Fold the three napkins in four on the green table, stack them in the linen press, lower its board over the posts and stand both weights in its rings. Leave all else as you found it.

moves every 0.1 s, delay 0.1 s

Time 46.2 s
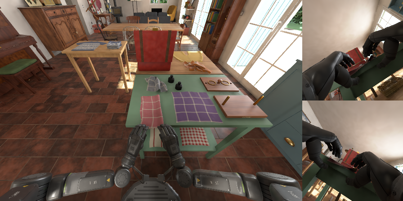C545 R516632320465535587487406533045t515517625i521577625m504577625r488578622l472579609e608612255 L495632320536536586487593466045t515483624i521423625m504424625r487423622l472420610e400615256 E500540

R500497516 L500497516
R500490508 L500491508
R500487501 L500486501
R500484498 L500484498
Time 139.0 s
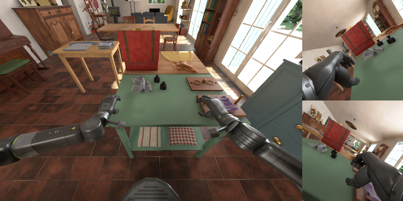C545 R566600337480576562493435576045t515516625i521577625m504577625r488577622l473579609e632586232 L454608349506577564498564423046t515483625i521423625m504423626r488423621l472421609e378576268 E500540

hold
hold
hold
hold
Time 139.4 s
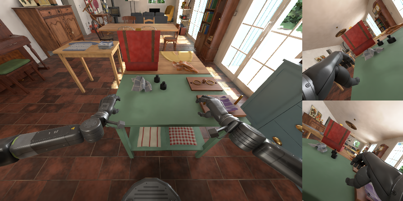C545 R566600337480576562493435576045t515516625i521577625m504577625r488577622l473579609e633586232 L454608349506577564498564423046t515483625i521423625m504423626r488423621l472421609e378576268 E500540

L501500507
L503500516500501500500
L506501531500503500500
L507502542500504501500
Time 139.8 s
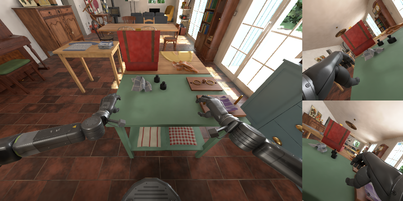C545 R566600337480575562493435576045t515516625i521577625m504577625r488577622l473579609e633586232 L455608354507577564497564423046t515483625i521423625m504423626r488423621l472421609e380577271 E500540

L509502549500504501500e518500525
L510502551500504501500e520499527
L510502552501504501500e523499528
L509503552501504501500
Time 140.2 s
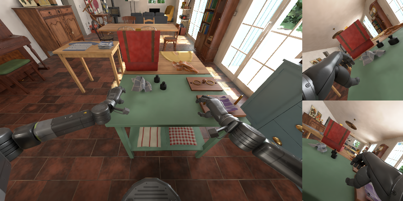C545 R566600337480576562493435576045t515516625i521577625m504577625r488577622l473579609e633586232 L458609371509577563493564423046t515483625i521423625m504423626r488423621l472421609e386577279 E500540

L509501552500504501500
L510502553500504501500
L510503552501504501500e534498527
L510506551501504501500e538498527
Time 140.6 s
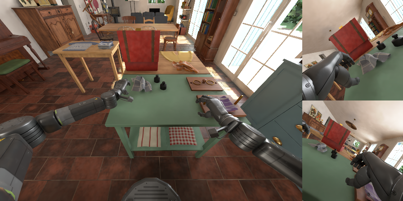C545 R566600337480576562493435576045t515516625i521577625m504577625r488577622l473579609e633586232 L463611396512577563487564424046t515483625i521423625m504423626r488423621l472421609e401577293 E500540

L510509548501505500500
L510514542500505500500
L507512531500504500500
L505508520
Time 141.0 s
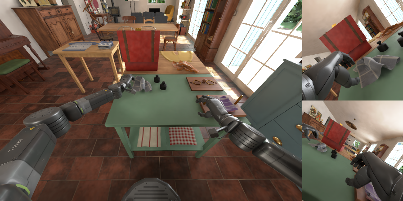C545 R566600337480576562493436576045t515516625i521577625m504577625r488577622l473579609e632586232 L467616415516577562481564425046t515483625i521423625m504423626r488423621l472421609e418578301 E500540

L502504508501501500500
hold
L498499499
hold
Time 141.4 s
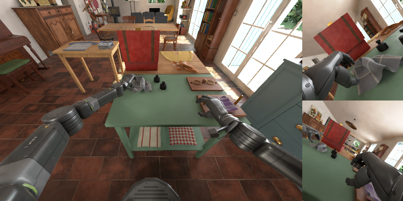C545 R566600337480576562493435576045t515516625i521577625m504577625r488577622l473579609e632586232 L469618418517577562480564426046t515483625i521423625m504423626r488423621l472421609e422580302 E500540

hold
hold
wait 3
L499502498
L498507498
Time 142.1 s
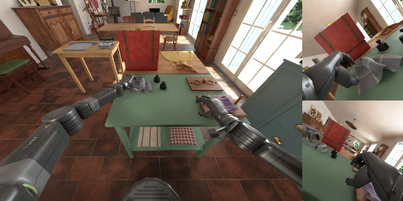C545 R566600337480576562493435576045t515516625i521577625m504577625r488577622l473579609e632586232 L469618419517577562480564426046t515483625i521423625m504423626r488423621l472421609e422580302 E500540

L498511498
L499512499
L500509499
L500504499
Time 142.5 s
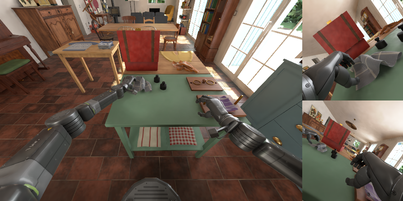C545 R566600337480576562493435576045t515516625i521577625m504577625r488577622l473579609e633586232 L468622418517577562480564426046t515483625i521423625m504423626r488423621l472421609e423584301 E500540

hold
L498501498
L497501494500499500500
L494500487500498500500t500503500
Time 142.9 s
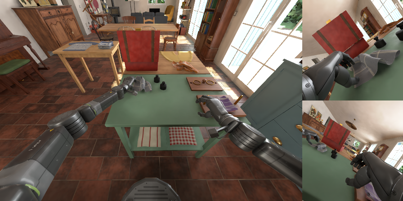C545 R566600337480576562493435576045t515516625i521577625m504577625r488577622l473579609e632586232 L468623418517577562480564426043t515481624i521423625m504423626r488423621l472421609e424585301 E500540

L491500476500497500500t500505500
L487500466500495500500e462503482
L486500459500494500500t500505500
L486500457500494500500t500506501
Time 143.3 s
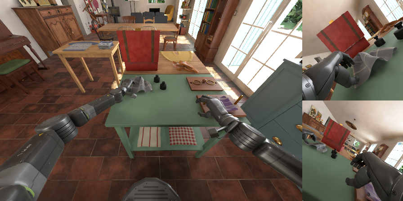C545 R566600337480576562493435576045t515516625i521577625m504577625r488577622l473579609e632586232 L465623410514577563483564425043t515481624i521423625m504423626r488423621l472421609e413586296 E500540

L489500456500494500500
L493500456500493500500e475505478
L496501456500492500500t499506500e480505480
L498501455499492500500e483506481
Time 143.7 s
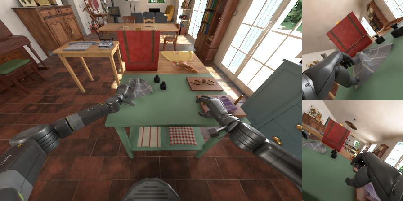C545 R566600337480576562493435576045t515516625i521577625m504577625r488577622l473579609e633586232 L461623392508576564490565424045t515482625i521423625m504423626r488423621l472421609e400588287 E500540

L500502455499492500500e487508483
L503501455500492500500e492509486
L508502456500491500500e499512490
L513501459499490500500e507515495
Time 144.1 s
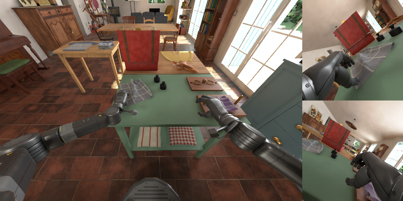C545 R566600337480576562493435576045t515516625i521577625m504577625r488577622l473579609e633586232 L461623372499576565500565424045t515483624i521423625m504423626r488423621l472421609e395592279 E500540

L518502460499490500500e514518499
L522501462500490500500e520520502
L527501466500490500500t501505501e529521506
L533501472499490500500
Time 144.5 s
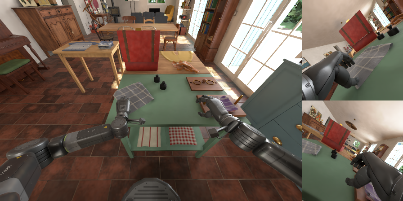C545 R566600337480576562493435576045t515516625i521577625m504577625r488577622l473579609e633586232 L468623356491576564511565425045t514483624i521423625m504423626r488423621l472421609e402600279 E500540

L537502478499491500500
L541502481499492500500
L543502485500492500500e552516512
L544502488500493500500e554511512
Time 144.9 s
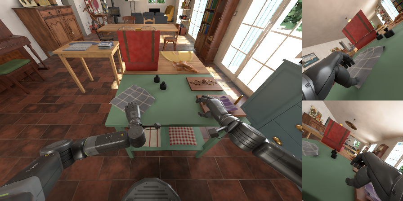C545 R566600337480576562493435576045t515516625i521577625m504577625r488577622l473579609e632586232 L483623348483577562521564426045t514482625i521423625m504423626r488423621l472421609e421608284 E500540

L545501492500495500500t502507500e553508510
L545501495499496500500e552506507
L542501497500496500500e550503504
L540501497500497500500t502507500e546500502
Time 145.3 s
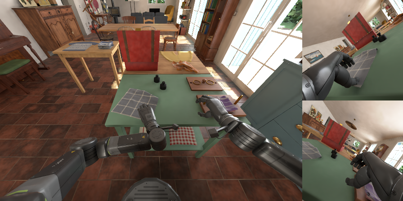C545 R566600337480576562493435576045t515516625i521577625m504577625r488577622l473579609e632586232 L498623345479577561526564428045t514482624i521423625m504423626r488423621l472421609e437610287 E500540

L531501498500498500500e535500500
L521501499e525503496
L509502499500499500500e513504495
L503501499t502506501e506502497
